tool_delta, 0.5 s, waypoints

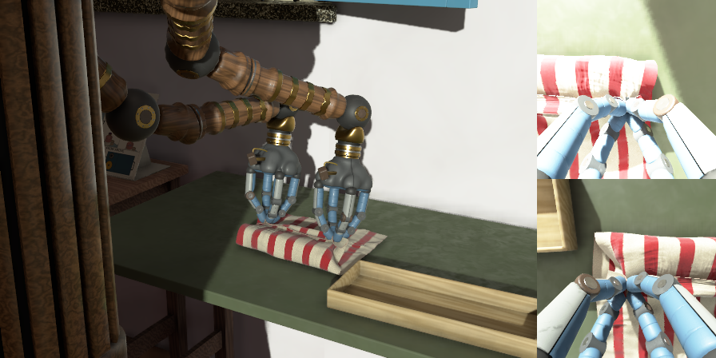R 154 611 1479, -14 97 -20, -22 17 96, 5, tips 0 -12 179, 12 0 178, 0 13 180, -13 0 179. L -5 609 1586, -14 97 -20, -96 -18 -19, 3, tips 0 11 178, 10 -2 176, 0 -11 177, -13 -1 179. Base. Camera 675, 0 31 95, 100 1 0

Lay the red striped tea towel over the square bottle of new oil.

R491509513500500500507t500491500i509500500m500508499r493500499 L492491512501500500510t500510501i511502503m500490501r492501500
